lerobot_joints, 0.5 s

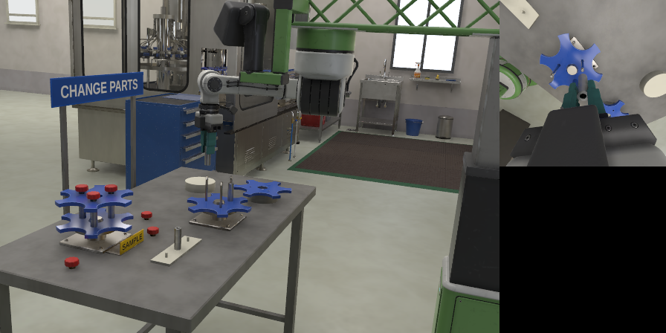R joints 81 86 -90 115 86 -92 -26, 753 -264 242, 0 0 -100, 86 -51 0, 19. Torso joints 537. Base. Camera 60 1253 604, 33 -91 -24, -94 -35 5
{"j1.pos": 81.4, "j2.pos": 85.6, "j3.pos": -90.1, "j4.pos": 114.7, "j5.pos": 86.3, "j6.pos": -91.7, "j7.pos": -26.3, "grip.pos": 21, "t1.pos": 537.0, "forward.pos": 0.0, "left.pos": 0.0, "turn_left.pos": 0.0}

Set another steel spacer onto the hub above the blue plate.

{"j1.pos": 81.5, "j2.pos": 82.9, "j3.pos": -93.1, "j4.pos": 114.2, "j5.pos": 82.5, "j6.pos": -90.2, "j7.pos": -26.7, "grip.pos": 0, "t1.pos": 537.1, "forward.pos": 0.0, "left.pos": 0.0, "turn_left.pos": 0.0}
